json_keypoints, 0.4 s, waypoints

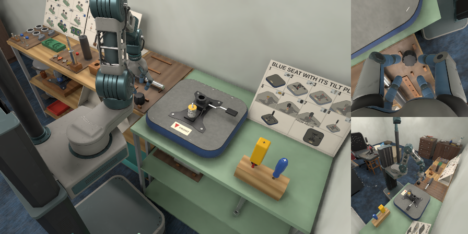R 436 171 120, 0 0 -100, -45 89 0, 65, tips 0 -42 158, 42 0 157, 0 42 158, -42 0 157. Base. Camera -169 -617 921, 52 46 -72, 68 -73 2
{"arm": {"points": [436.1, 171.7, 240.3, 455.0, 133.3, 120.5, 417.0, 209.1, 120.1], "thumb": [0.0, -42.1, 157.6], "index": [41.8, 0.0, 157.3], "middle": [0.0, 41.7, 157.7], "ring": [-41.8, 0.0, 157.4]}, "base": [0.0, 0.0, 0.000]}

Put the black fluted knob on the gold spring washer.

{"arm": {"points": [435.6, 170.4, 166.0, 454.5, 132.0, 46.2, 416.5, 207.8, 45.9], "thumb": [0.0, -42.1, 157.5], "index": [41.9, 0.0, 157.2], "middle": [0.0, 41.5, 157.5], "ring": [-41.9, 0.0, 157.3]}, "base": [-0.1, 0.0, 0.000]}
